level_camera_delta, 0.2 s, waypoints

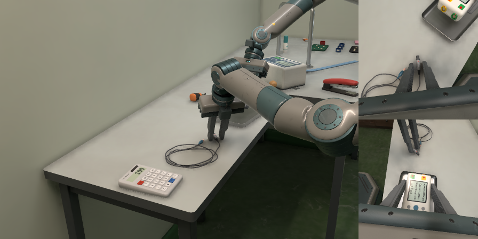R 179 495 1299, -40 76 -51, -79 0 61, 69. L 92 538 1128, -9 91 41, 98 0 22, 26. Camera 1354, -2 39 92, 100 5 0

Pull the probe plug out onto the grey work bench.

R500510500500499500490 L500485495500500500501
